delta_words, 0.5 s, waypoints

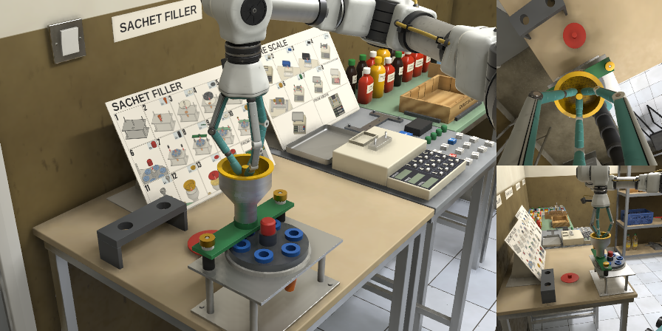R -9 515 1032, 1 100 0, 99 -1 -15, 10, tips 0 -11 199, 9 5 200, -10 6 199. Base. Camera 776, 0 44 90, 100 1 0

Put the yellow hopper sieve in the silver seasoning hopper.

R away 1 tipaway 0 open 12t500494500i507504500m495503500 B500500500
